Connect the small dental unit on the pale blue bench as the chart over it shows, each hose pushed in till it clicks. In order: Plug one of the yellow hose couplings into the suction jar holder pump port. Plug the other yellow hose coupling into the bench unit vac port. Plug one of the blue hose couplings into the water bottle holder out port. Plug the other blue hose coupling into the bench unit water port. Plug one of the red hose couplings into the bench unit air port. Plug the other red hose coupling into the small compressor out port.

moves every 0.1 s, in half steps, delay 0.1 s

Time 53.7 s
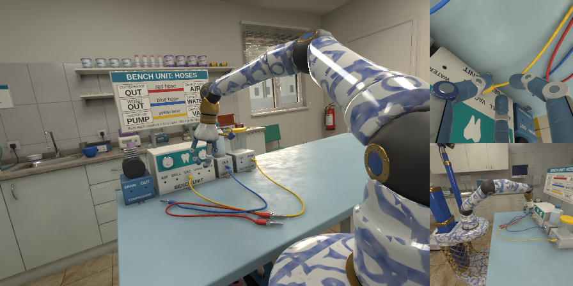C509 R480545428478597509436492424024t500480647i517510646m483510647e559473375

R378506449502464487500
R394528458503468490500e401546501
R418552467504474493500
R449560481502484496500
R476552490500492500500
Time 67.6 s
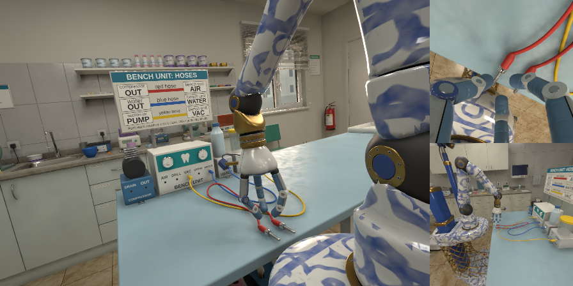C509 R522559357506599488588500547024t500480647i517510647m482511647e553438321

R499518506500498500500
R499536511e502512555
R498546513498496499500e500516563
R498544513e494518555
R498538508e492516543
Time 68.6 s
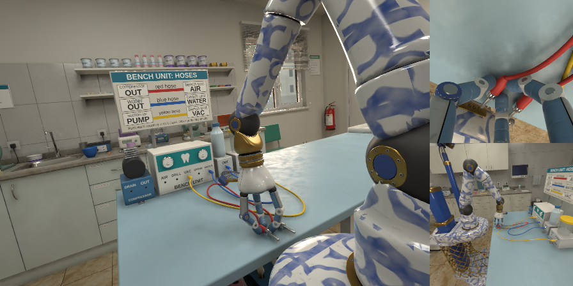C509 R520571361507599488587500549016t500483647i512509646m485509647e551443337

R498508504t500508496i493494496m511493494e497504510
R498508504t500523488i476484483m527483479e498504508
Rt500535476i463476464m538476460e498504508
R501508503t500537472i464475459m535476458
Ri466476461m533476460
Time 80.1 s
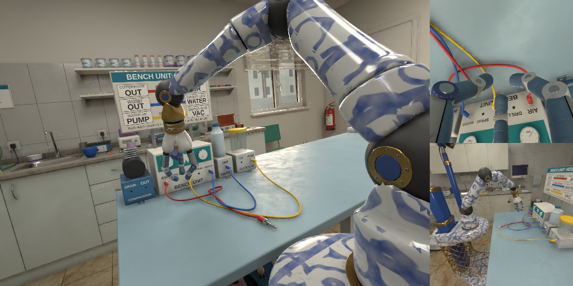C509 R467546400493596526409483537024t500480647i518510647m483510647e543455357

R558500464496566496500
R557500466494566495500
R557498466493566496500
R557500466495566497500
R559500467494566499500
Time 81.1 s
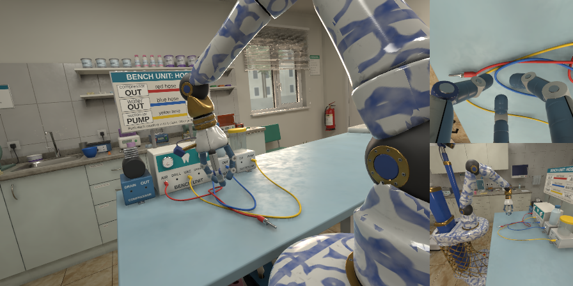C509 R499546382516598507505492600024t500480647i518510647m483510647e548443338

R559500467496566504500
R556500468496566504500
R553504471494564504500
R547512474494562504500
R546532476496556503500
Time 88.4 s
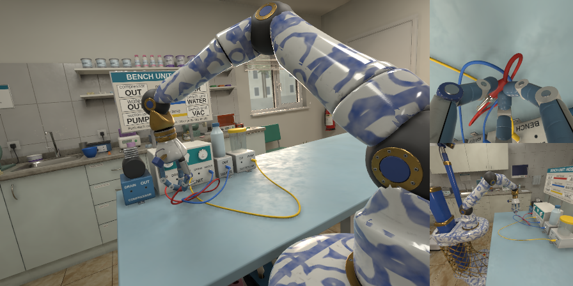C509 R465552391508599511417501556005t500487645i505508644m495508644e534462361

R446502518502440501500e478534522
R444502517501440503500t500535473e479536523
R445502519499440502500
R446502518500440500500
R448504519500442500500
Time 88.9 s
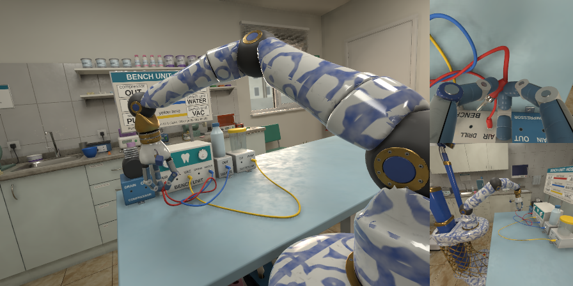C509 R450553396501599513400501503005t500487645i505508644m495508644e527472367

R453506521499444502500
R458510526499448502500
R460518536502456501500
R460528545502464501500
R466532545502470501500
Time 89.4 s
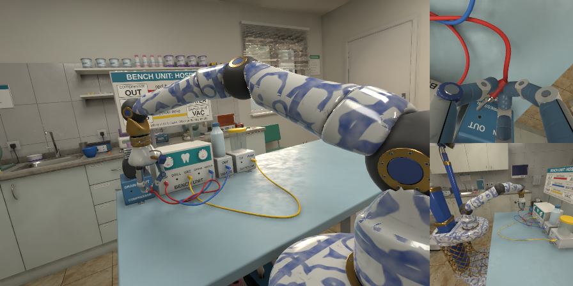C509 R439556402496599512408501460005t500487645i505508644m495508644e519483369

R477528540501476503500
R490516524501486503500
hold
R499500502t500531478i469477467m531477466
Rt500526483i474479475m526480474
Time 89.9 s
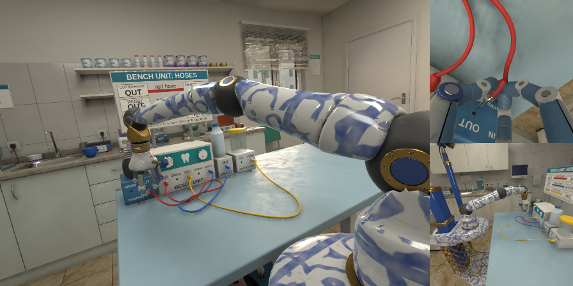C509 R434561410493599511417500444005t500487645i505509644m495508644e512492370

Rt500526484m525480475
R501498498500502500500
R506498496500512500500i474480475
R512500495500524500500e509494505
R520498492500540500500
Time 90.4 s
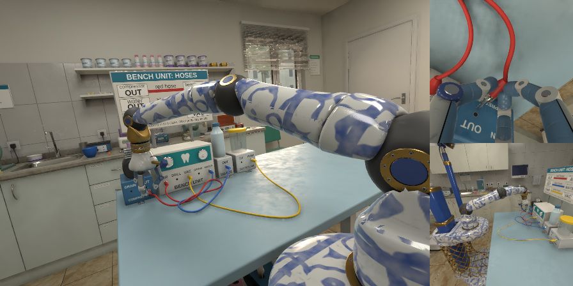C509 R435562410494599512414500449006t500487645i505508644m495508644e513492370

R525498490500554500500
R529498488500560500500t500530480i471478470m529478470
R529498488500562500500t500533476i468476464m532476464
R529498488500562500500t500535472i466475458m534475458
R529498488500562500500i466475459e511482496
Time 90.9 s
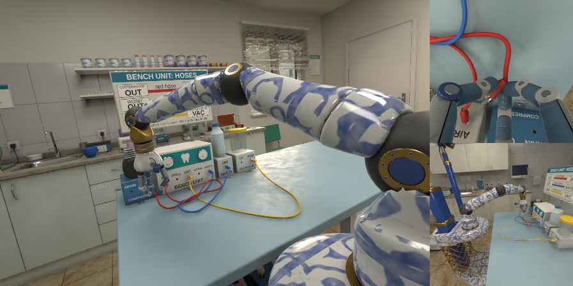C509 R441561408499599513400500493005t500487645i505508644m495508644e516486370

R529498488500562500500t500535473e510484498
R530500488500562500500t500534474e508484497
R530498488500562500500t500529478
R529498488500562500500t500523482i466479461m534479460
R528498489500562500500t500489507i505501504m496501504
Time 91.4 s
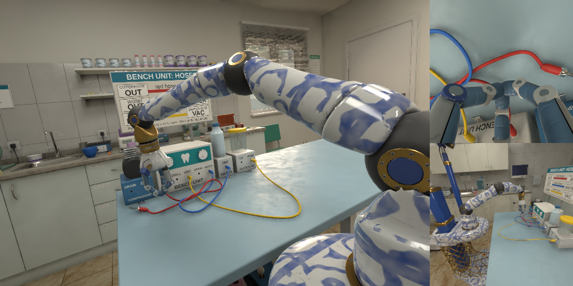C509 R450561404507599512416500554000t500497639i505504642m495504643e519481369

R528498489500562500500t500491507i503500504m498500504
R530498489500562500500t500494506i502500503m499499503
R530498488500562500500t500500502i498499501m503498501e513486497
R529498488498560499500t500504501i496498501m504498500e513488500
R519500494498540499500t500505500i496497500e507492499
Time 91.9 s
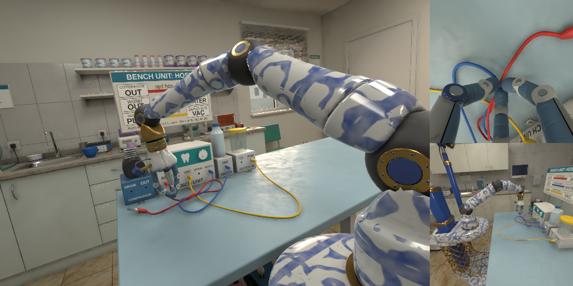C509 R458561401512599506459500591002t500490646i508504647m494503647e522476367

R508500497t500505500e503498499
R501500498500502500500t500511494i485492490m515491490
Rt500505497i492496496m508496496
Rm507496496
R498494499
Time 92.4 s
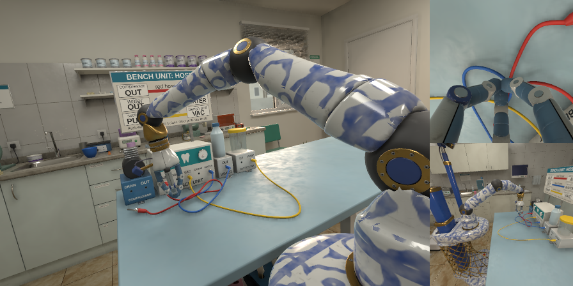C509 R459561400513599504471500596000t500492647i506503648m494503648e523474366

R493476501500498500500t500499499i498499498m501499498
R484454501500494500500t500492500i506504499m493504499
R470438501500484500500t500489500i511506499m489507499
R462436501500472500500t500490500i511506500
R468458502500454500500t500495500i507504500
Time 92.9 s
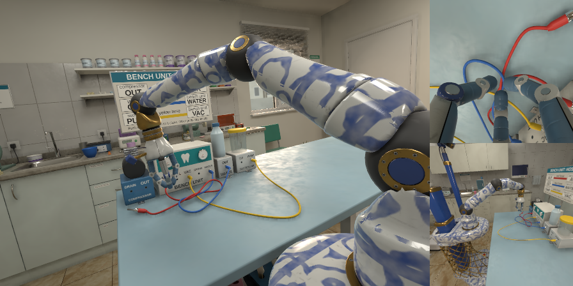C509 R455550400512599505463500593014t500483647i513507646m487507646e521474365

R475482501501440498500
R479492503501434498500
R477496502500434500500e499510506
R477498502500436500500e500512509
R477500502500434500500
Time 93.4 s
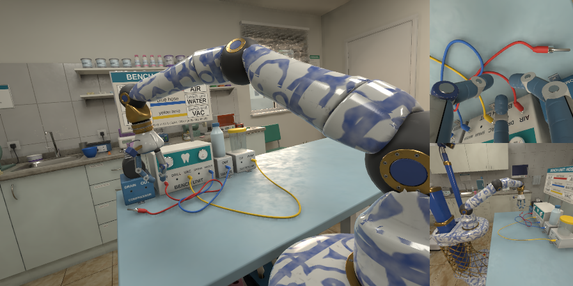C509 R448546401508599511419500559024t500480647i517510647m483510647e518475364

R475500501500434500500
R477500502500434500500
R477500502500434500500
R477500502500434500500
R474500503500434500500
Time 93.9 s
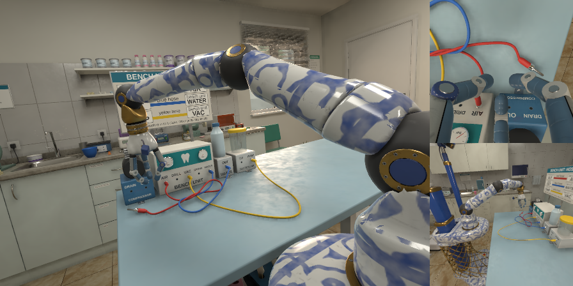C509 R441546401500599514400500500024t500480647i517510647m483510647e517478365

R476500503500436500500
R477500502499434502500e497520514
R477498502499434502500e495522513
R476502503500434500500e489524508
R477504502500434500500
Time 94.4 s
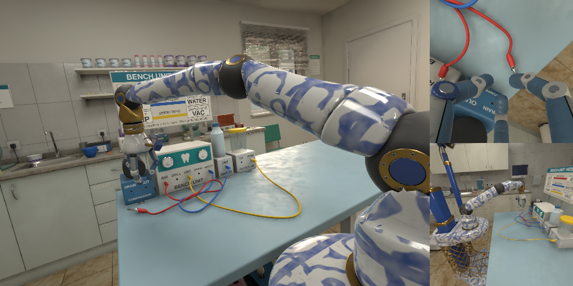C509 R434546402492599511418500443024t500480647i517510647m483510647e516482367

R479506501500436500500
R481512502500436500500
R474532503499436502500
R470552505499442502500
R476556503502456501500
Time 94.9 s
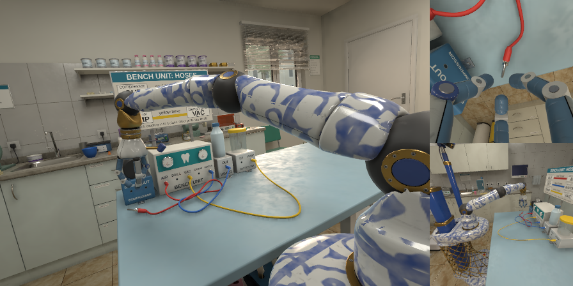C509 R428550402488599505460499408024t500480647i517510647m483510647e512490368

R485548499502472501500
R494526499502486501500
hold
R500500500500500500500
hold
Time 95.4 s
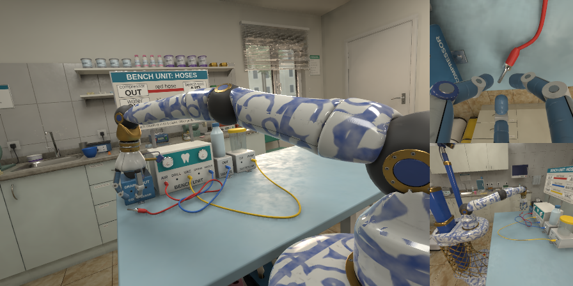C509 R425559403486599503483500402024t500480647i517510647m483510647e508497369

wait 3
R500498500
R501498498
R501498498
hold
hold
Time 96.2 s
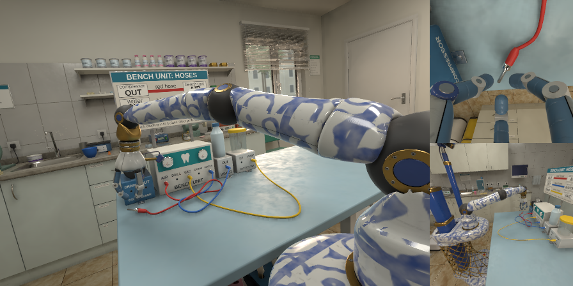C509 R425559402486599502482500402024t500480647i517510647m483510647e508497369

R511518496501496507500
R520538492503490517500e574492549
R525546490502488519500
R521546490502490519500
R515542492501494512500
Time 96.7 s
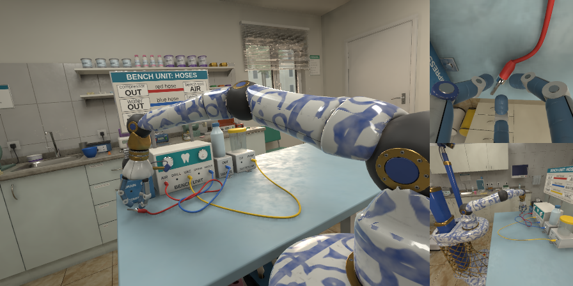C509 R428567401476597503489500401024t500480647i517510647m483510647e519496376

R511532496t500503500i498499500m503498500
R507520499t500505500i496498500m505497500
R506512501t500505500
R506510501t500500499i505502502m505497500
R507510499m505496500
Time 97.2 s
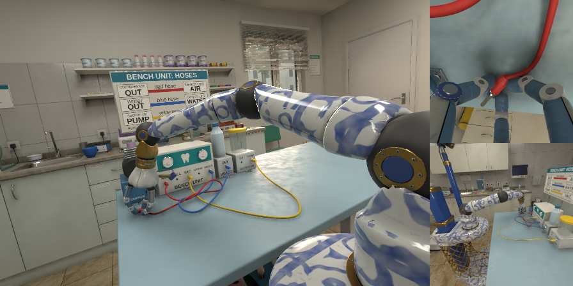C509 R430572400472596503490500400016t500483647i511509645m486508647e525496379

R504512500m506496500
Rt500516493i487490493m518489488
R502512501t500530483i472481477m532481470
R502512501t500539472i462475460m538476454
Rt500538471i466477463m532475460
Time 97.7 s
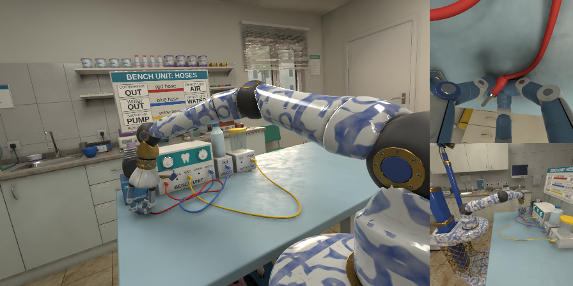C509 R431572400472596503490501400006t500484646i506507642m496506644e526496379

R503510499t500537473i467478464m531476462
R501498498m533476459
R501482498
R501462498m533476458
R503448499t500532478i471480471m530478466
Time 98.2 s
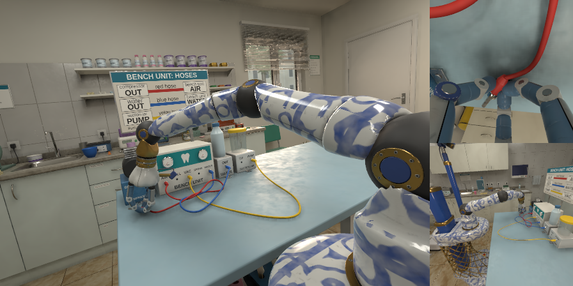C509 R431571400472596503491500400005t500484645i506507642m497506643e526495379

R502454501t500528483i476483479m525481474
R500466500t500527484i477483479m525481475
R498482499
Rt500528483
hold
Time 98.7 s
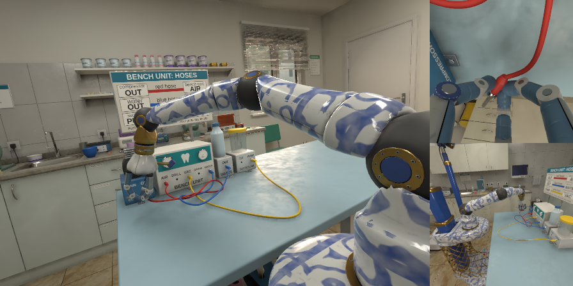C509 R431561400472596503490500400005t500484646i506506642m496506644e527490377

hold
hold
hold
R504476500500506500500
R506454501500516500500
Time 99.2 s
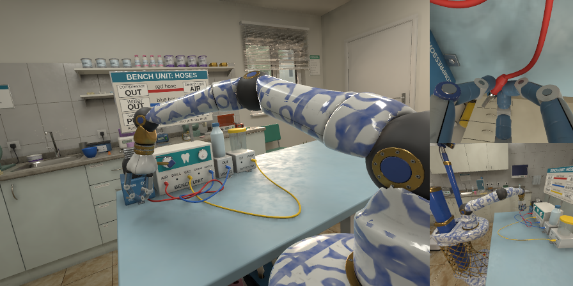C509 R431561400472596503490500400005t500484646i506506642m496506644e526490377

R511454501499532497500e504472488
R513470500499548497500t500530481i475483477m526481472
R513486500499556497500
R513496500499558497500t500533478i471481472m530479467
R511504501497560496500t500536473i468479466m532477461
